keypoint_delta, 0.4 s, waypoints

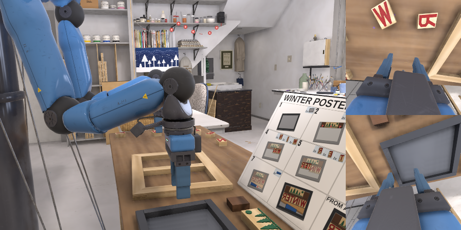R 8 254 565, 0 100 0, 16 0 -99, 56. L -73 253 1175, 0 100 0, 15 0 -99, 56. Base. Camera 339, -1 16 99, 100 3 0

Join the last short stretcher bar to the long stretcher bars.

done
